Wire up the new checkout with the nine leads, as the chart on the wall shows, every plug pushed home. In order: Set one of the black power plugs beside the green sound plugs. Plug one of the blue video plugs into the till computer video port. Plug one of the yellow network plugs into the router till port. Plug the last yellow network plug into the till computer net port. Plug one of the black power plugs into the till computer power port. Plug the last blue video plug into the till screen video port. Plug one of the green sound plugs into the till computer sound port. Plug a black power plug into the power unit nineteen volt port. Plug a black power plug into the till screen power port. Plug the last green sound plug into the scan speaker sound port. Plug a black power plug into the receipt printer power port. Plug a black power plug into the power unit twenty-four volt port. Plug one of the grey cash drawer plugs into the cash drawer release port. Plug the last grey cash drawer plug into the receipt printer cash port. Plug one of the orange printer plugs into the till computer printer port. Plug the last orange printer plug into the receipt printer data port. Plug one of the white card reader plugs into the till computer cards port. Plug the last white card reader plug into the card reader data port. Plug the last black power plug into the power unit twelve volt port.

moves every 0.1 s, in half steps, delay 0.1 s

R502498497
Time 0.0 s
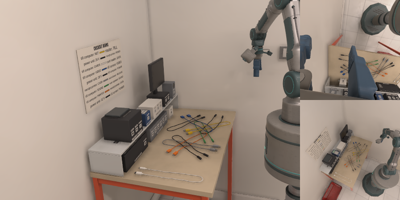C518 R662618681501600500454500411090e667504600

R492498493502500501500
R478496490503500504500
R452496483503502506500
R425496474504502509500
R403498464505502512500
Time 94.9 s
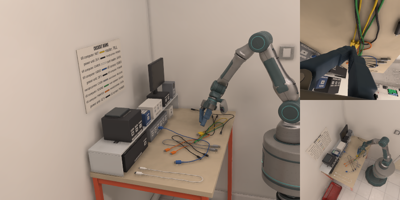C518 R571685655453582466559500420000e649559641

R502534497498496499500
R501524498
R503514499
R503508499
hold
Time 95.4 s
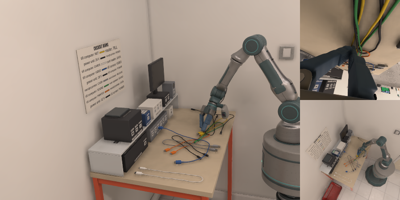C518 R571692654454581464562499421000e645562644

hold
hold
hold
R497502501500502500500
R490502506500504500500
R480500512502508501500
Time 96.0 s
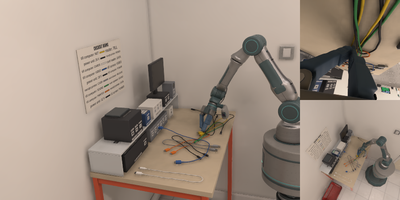C518 R571692655454581464561499420000e645563645

R468500517502510501500
R460502519500512500500
R455502519500514500500
R456500517502514501500
R463500514502512501500
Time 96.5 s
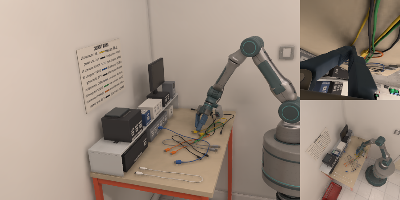C518 R561692659450581469552499415000e641565645

R473500508500508500500
R484500505
R493502501502502501500
R498500499502502501500
hold
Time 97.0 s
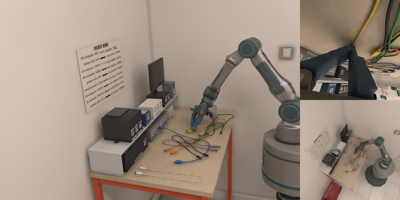C518 R557692661449581472548500413000e639566645

hold
hold
R499492497
R499482497500500500535
R499466497500496500500
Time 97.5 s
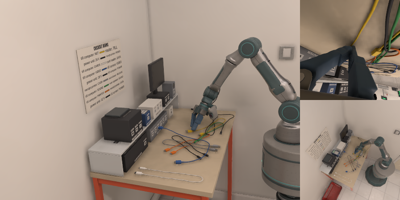C518 R557691661449581472548500412000e640565645

R501452498501490498500
R499452497500476496500
R497464496498460492500
R495480497498446487500
R497488498500438484500
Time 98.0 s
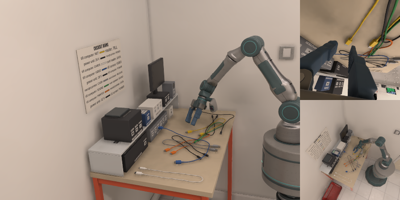C518 R556682660460583461566497425035e639566646

R497490496503434483500
R497490496503434486500
R497490498505434487500
R497490501508434486500
R497490501510432487500
